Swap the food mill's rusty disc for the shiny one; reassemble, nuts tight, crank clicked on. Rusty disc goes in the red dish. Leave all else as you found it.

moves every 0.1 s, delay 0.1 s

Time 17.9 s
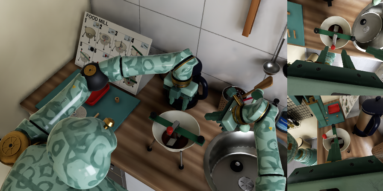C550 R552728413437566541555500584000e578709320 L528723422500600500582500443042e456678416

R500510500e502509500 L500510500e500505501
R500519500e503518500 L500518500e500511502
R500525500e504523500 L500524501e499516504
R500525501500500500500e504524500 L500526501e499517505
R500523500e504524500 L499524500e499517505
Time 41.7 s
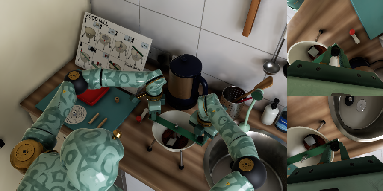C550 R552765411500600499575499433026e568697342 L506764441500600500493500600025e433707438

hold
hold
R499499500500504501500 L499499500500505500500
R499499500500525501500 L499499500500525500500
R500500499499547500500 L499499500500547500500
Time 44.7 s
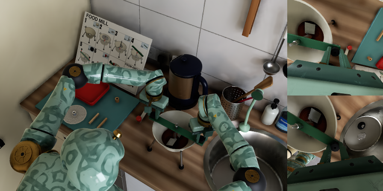C550 R552764411500600500598500520025e572710341 L506764441500600500416500555026e435696435

R500500499500496500500 L500499499500496500500
R499500499500475500500 L500499499500475500500
R499499500500452500500 L500499500500453500500
R499499500501442500500 L500499500501442500500
R499499500501440500500 L500499500501440500500
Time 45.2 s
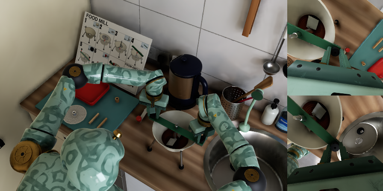C550 R552764411500600500586501552025e571709341 L506764441500600500403500524026e435696435

R499499500501440500500 L500499499500440500500
R499499500501440500500 L500499499500440500500
R499499500502440500500 L499499499501440500500
R499499500502440500500 L499499499501440500500
R499499499502441501500 L500499499501441500500
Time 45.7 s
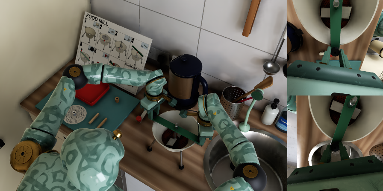C550 R552765411500600499491501600025e571705341 L506764441500600500437500422026e435698435

R499499500502440501500 L499499499501440500500
R499499500501441501500 L499499499501441500500
R499499500501441501500 L499499499501441500500
R499499499502440501500 L500499499501440500500
R499499499502440501500 L500499499501440500500
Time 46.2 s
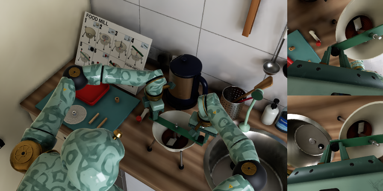C550 R552765411500600499407501536025e570701342 L506764441500600500541500409026e434699436

R499499499501441501500 L500499499501441500500
R499499500501440501500 L499499499501440501500e499509502
R499499500501440500500 L499499499500440501500
R499499500501440500500 L500499499500440500500
R499499500501440500500 L500499499500440500500
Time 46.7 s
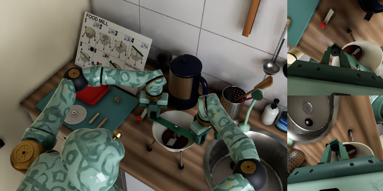C550 R552765411500600500427500431025e569699341 L506764441500600500600500498026e433703437

R499499500501440500500 L500499499500440500500
R499499500501441501500 L500499499500441500500
R499499500501440501500 L500499499500440500500
R499499500502440500500 L500499499500440500500
R499499500502444501500 L500499499501444500500
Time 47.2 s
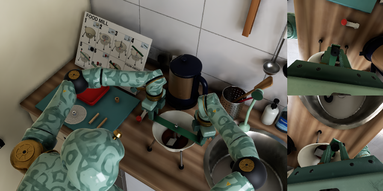C550 R552764411500600499530499405025e568697342 L506764441500600500546500589026e433706438

R499499500501465501500 L500499499500465500500
R499499500501487501512 L500499499500487500511
hold
hold
hold
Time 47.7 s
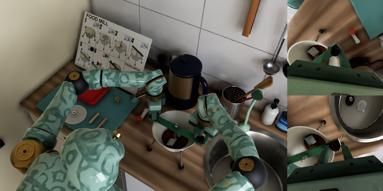C550 R551764411500600500575500434037e568697342 L506764441500600500493500600026e433708438

hold
hold
R500499500500504500500 L500500500500504500500
R500499500500525500500 L500500500500525500500
R500499499499547500500 L499500500500548500500
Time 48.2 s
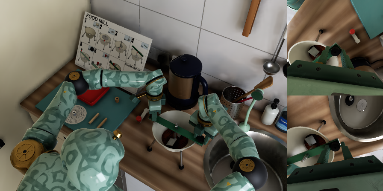C550 R552764411499600500573501432037e568697341 L506764441500600500495500600037e433708438

R500500499499558500500 L499499499500558500500
R499500500499560500500 L499499499500560500500
R500500500500560500500 L500499500500560500500
R500499499500560500500 L500500500499559500500
R500499499499560500500 L500499499499559500500
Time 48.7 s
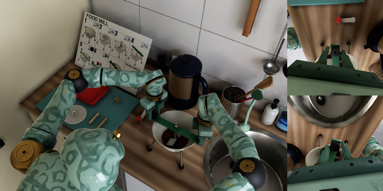C550 R552764411500600500481500402037e569698341 L506764441500600500582500557037e433705437

R499500499499559500500 L500499499500559500500
R499500500500559500500 L500499500500560500500
R500499499500560500500 L499500500500560500500
R500499499499560500500 L500499499500560500500
R499500499499559500500 L500499499499560500500
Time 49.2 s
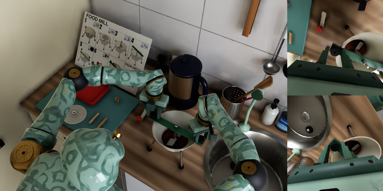C550 R552764411500600500403500474037e570700341 L506764441500600500587500451037e434701437

R499500500499559500500 L499499500499560500500
R500499500500560500500 L499500500500560500500
R500499499500560500500 L500499500500559499500
R500500499499560500500 L500499499499560500500
R500500499499560500500 L499499500499560500500
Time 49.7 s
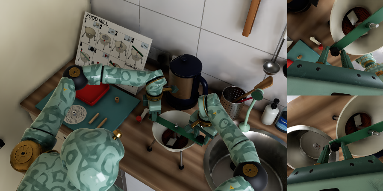C550 R552764411500600500434500575037e571703341 L506764441500600500494500400037e434699436

R500500500499559500500 L500500500500559500500
R499500499499560500500 L500500500500559500500
R499499499499560500500 L500499499500560500500
R499499499499560500500 L499499499499560500500
R500500500500559500500 L499499499499559500500
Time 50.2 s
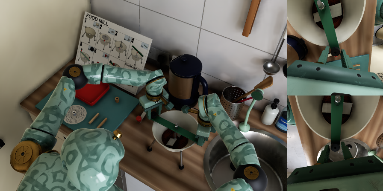C550 R552764411500600500540500592037e571706341 L506764441500600500407500462037e435697435

R500500500499559500500 L500499500500559500500
R500500499499555500500 L500500500500556500500
R499499499500535500500 L500500499500535500500
L500499499500512500500
hold
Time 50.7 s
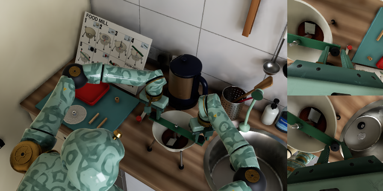C550 R552764411500600500598500520037e572710341 L506764441500600500416500555037e435696435

R500500500 L499499500
R500500500500500500463 L499499500500499500463
hold
hold
hold
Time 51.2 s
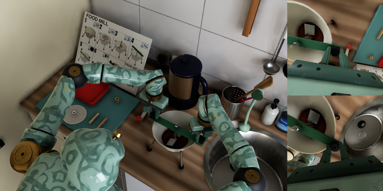C550 R552764411500600500598500518026e572710341 L506764441500600500417500556026e435696435

R500499499500496500500 L500500499500496500500
R500499499500475500500 L500500499500475500500
R499499499500453500500 L500499499500453500500
R499499500501442500500 L500500500500443500500
R499499500501440500500 L500500500500441500500
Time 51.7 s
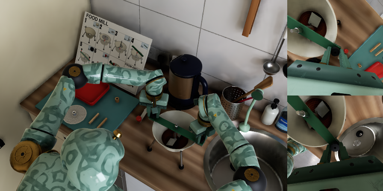C550 R552764411499600500580501561026e571709341 L506764441500600500401500512026e435696435

R499499500501440500500 L500500500501440500500
R499499500501441499500 L500500499501440500500
R499499500501440500500 L500500499500440500500
R499499499501440500500 L500500499500440500500
R499499499502440500500 L500500499501440500500
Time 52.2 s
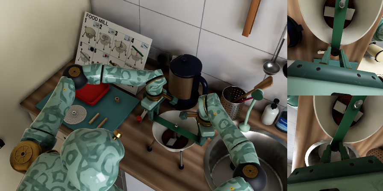C550 R552764411500600499480501598026e571705341 L506764441500600500446500416026e434698436

R499499500501440500500 L500500499501440500500
R499499500501440500500 L500500499501441500500
R499499500501440501500 L500500499501440500500
R499498500501441501500 L500500499501441500500
R499498500501440501500 L500500499501441500500
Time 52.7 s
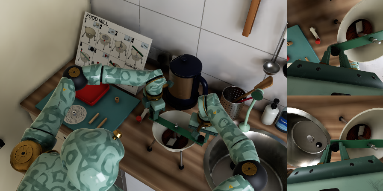C550 R552764411500600500403500525026e570701341 L506763441500600499552500415026e434700436

R499498500501440500500 L500500499501441500500
R499498500501440500500 L500500499501440501500
R499498500501441500500 L500500499501440501500
R499498500501440500500 L500500499501440500500
R499498500501440500500 L500500499500441500500
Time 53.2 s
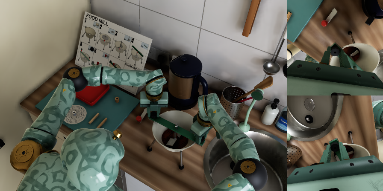C550 R552764411500600500435500424026e569699341 L506763441500600500600500509026e434702437

R499498500501440500500 L500500499500440500500
R499498500501441500500 L500500499500440500500
R500498500501440500500 L500500499500440500500
R500498500501441500500 L500500499501441500500
R500498500501445500500 L500500499501445500500
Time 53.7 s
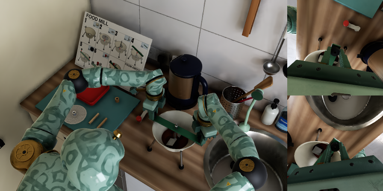C550 R552764411500600499541499409025e568697342 L506763441500600500535500594026e433705438

R500498500501465500500 L500500499500465500500
R500498500501487501512 L500500499500487500510
hold
hold
hold
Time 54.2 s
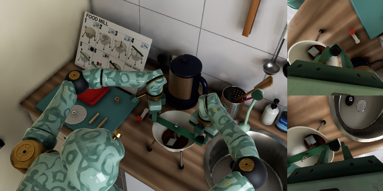C550 R552764411499600500575500434037e568696341 L506763441500600500493500600036e434707438

R499500500500504500500 L499499500500505500500
R499500500500525500500 L499499500500525500500
R500500499500547500500 L500499500500547500500
R500500499499558500500 L500499499500557500500
R500500499499560500500 L500499499500560500500
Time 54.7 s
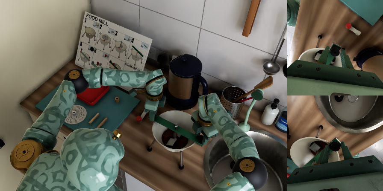C550 R552764411500600500537500407037e569697341 L506763441500600500539500592036e434706438

R499499500499560500500 L499500500499560500500
R499499500500560500500 L500499500499560500500
R500500499500560500500 L500499499500560500500
R500500499499560500500 L500499499500560500500
R500499499499560500500 L500499499500560500500
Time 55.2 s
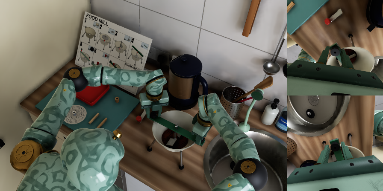C550 R552764411500600500432500427037e569699341 L506764441500600500600500505036e434702437

R499499500500560500500 L499499500500560500500
R499500499500560500500 L499500500499560500500
R500500499499560500500 L500499500499560500500
R500500499499559500500 L500499500500559500500
R500499500499560500500 L500499500500560500500
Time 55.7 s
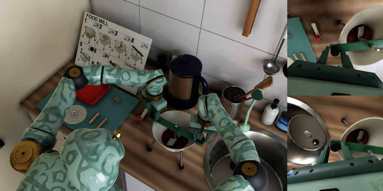C550 R552764411500600500404500529037e570701341 L506763441499600500548500412036e434700436

R500499500500560500500 L499500499499560500500
R500500499500559500500 L499500499499559500500
R499500499499560500500 L500499500499560500500
R499500500499560500500 L500499500499560500500
R499500500499560500500 L499499500500560500500
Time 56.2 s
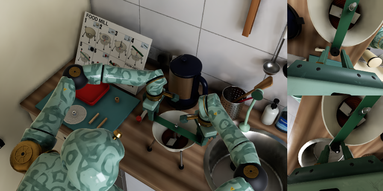C550 R552764411500600500485500599037e571704341 L506763441499600500442500419036e435698435

R500499499499559500500 L499500499500559500500
R500499499499559500500 L500499499499559500500
R500500499499560500500 L500499499499560500500
R500500500499559500500 L500500500500559500500
R499500500500556500463 L500500500500556500463
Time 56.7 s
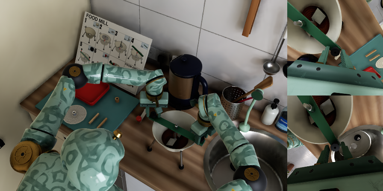C550 R552764411500600500582501557037e571708341 L506763441500600500401500517036e435696435

R499500499500535500500 L500499499499535500500
R500499499500512500500 L500499499500512500500
L500499499500502500500
hold
hold
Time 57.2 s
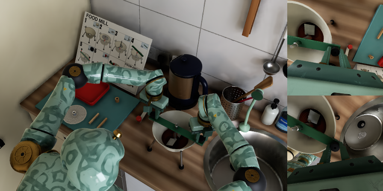C550 R552764411500600500598500518027e572710341 L506764441500600500417500556026e435696435

hold
hold
L500498499
R499498498
L500498498
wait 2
R499498498500475500500 L500498498500475500500
R499498499500450500500 L500498498500450500500
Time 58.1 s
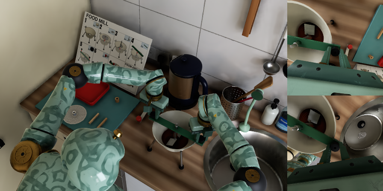C550 R552764411500600500597500522027e572710341 L506764441500600500415500553026e435696435

R499498499501441500500 L500498498501440500500
R499498499501440500500 L500498498501440500500
R499498499501441500500 L500498498500441500500
R499498499501441500500 L499498498500440500500
R499498499501440500500 L499498498501439500500
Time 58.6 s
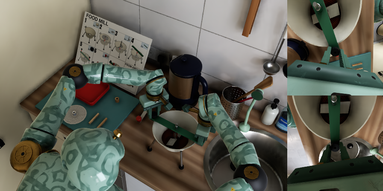C550 R552764411500600499525501597027e571706341 L506764441500600500414500448026e435697435

R499498499502440500500 L500498498501440500500
R499498499502440500500 L500498498500441500500
R499498499501440500500 L500498498500441500500
R499498499501440500500 L500498498501440500500
R499498499502441501500 L500498498501440500500
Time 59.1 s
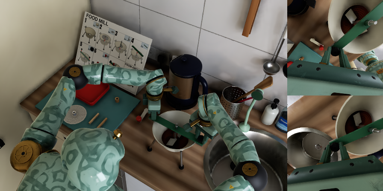C550 R552764411500600499423501564027e570702341 L506763441499600500509500400026e434698436

R499498499501440501500 L500498499501440500500
R499497499501440501500 L500498499501440500500
R499497499501441501500 L500498499501441500500
R499497499501441501500 L499498499501441500500
R499497499501440501500 L499498499501440500500
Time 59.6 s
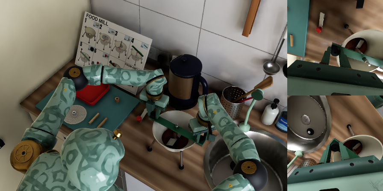C550 R552764411500600500409500459027e570700341 L506763441500600499594500465026e434700436

R499497499501441500500 L499498499501440500500
R499497499501441500500 L499498499501441501500
R499498499501439500500 L499498498501440501500
R499500499500440500500 L499498498500440500500
R500500500500440500500 L499500499500440500500e500509502
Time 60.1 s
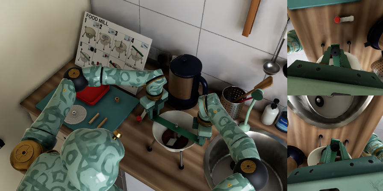C550 R552764411500600500497500400027e569697341 L506763441500600501572500569026e434703437

R499499500500441500500 L499500499500441500500
R499498499501445500500 L499499499500444500500
R499494499501466500500 L499495499500466500500
R500492500500487500500 L499492499500487500500
R499494499 L499493499500498500500
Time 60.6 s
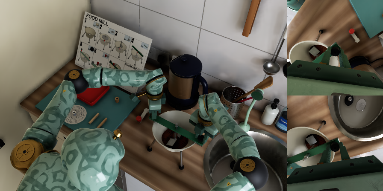C550 R552762411499600500574500433027e568696341 L506762441500600500494500600026e433706438

R499497499 L500497499
hold
hold
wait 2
L499500500
hold
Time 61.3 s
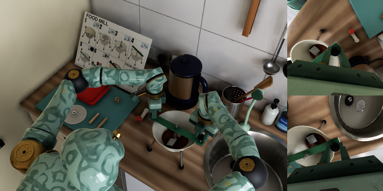C550 R552761411500600500575500433027e568695341 L506761441500600500494500600026e434705438

hold
hold
R498493491 L491493497500505500500
R495487479 L480488493500511500500
R489491459 L462492486500521500500
R485501444 L449502480499529500500
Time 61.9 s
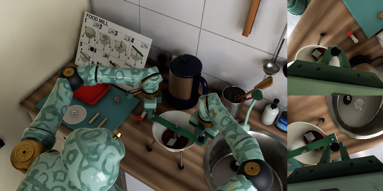C550 R550758405500600500574500433027e570693337 L500758439500600501506499600026e429703439

R485515442 L446516480499531501500
R487527449499500500500 L453528483499527501500
R491540466 L470540489499517501500
R496549483 L485547494499509501500
R499552494499500500500 L494550498
